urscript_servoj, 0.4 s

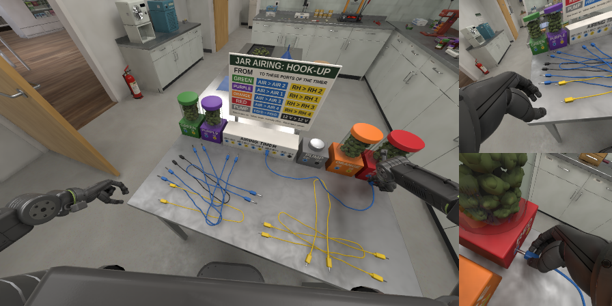R joints 57 64 -85 59 54 -54 128, 512 -608 49, 39 9 -92, -25 -95 -21, 8, tips 11 29 104, 20 50 105, 4 50 104, -8 36 47, -18 35 42. L joints 102 118 -128 123 83 -29 14, 330 399 141, 4 -37 -93, -100 -9 -1, 21, tips 13 -22 105, 20 -56 106, 5 -56 105, -8 -34 56, -18 -33 50. Torso joints 838. Base. Head 4 50. Camera 127 5 654, 64 4 -77, 7 -100 0
servoj([0.9941, 1.1239, -1.4797, 1.0364, 0.9497, -0.9395, 2.2321]) # right
rq_move(229) # right
set_thumb([0.011, 0.029, 0.104]) # right
set_index([0.020, 0.050, 0.105]) # right
set_middle([0.004, 0.050, 0.104]) # right
set_ring([-0.008, 0.036, 0.047]) # right
set_little([-0.018, 0.035, 0.042]) # right
servoj([1.7759, 2.0529, -2.2330, 2.1533, 1.4541, -0.5103, 0.2449]) # left
rq_move(189) # left
set_thumb([0.013, -0.022, 0.105]) # left
set_index([0.020, -0.056, 0.106]) # left
set_middle([0.005, -0.056, 0.105]) # left
set_ring([-0.008, -0.034, 0.056]) # left
set_little([-0.018, -0.033, 0.050]) # left
set_torso([0.838])
set_base([0.000, 0.000, 0.0000])
set_head([0.0678, 0.8732])

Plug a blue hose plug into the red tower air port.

servoj([1.0015, 1.0939, -1.4760, 0.9976, 0.9525, -0.9559, 2.2397]) # right
rq_move(255) # right
set_thumb([0.019, 0.070, 0.077]) # right
set_index([0.016, 0.028, 0.093]) # right
set_middle([0.003, 0.029, 0.091]) # right
set_ring([-0.009, 0.036, 0.046]) # right
set_little([-0.018, 0.034, 0.043]) # right
servoj([1.7767, 2.0503, -2.2339, 2.1526, 1.4523, -0.5102, 0.2480]) # left
rq_move(188) # left
set_ring([-0.009, -0.034, 0.056]) # left
set_base([0.000, 0.000, 0.0006])
